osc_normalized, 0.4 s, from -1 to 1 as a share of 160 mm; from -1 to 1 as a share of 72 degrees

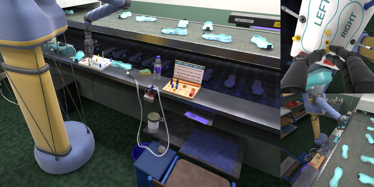R 569 -69 826, -7 -2 -100, -99 -9 7, 1, tips 0 -14 176, 15 14 178, -15 5 176. Base. Camera -1011 -1080 1562, 80 24 -55, 30 -96 1

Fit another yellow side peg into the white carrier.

[0.002, -0.014, -0.006, 0.001, -0.004, 0.000, 1.00, 0.000, 0.000, 0.000, 0.000, 0.000, 0.000, 0.000, 0.000, 0.000, 0.000, 0.000, 0.000]
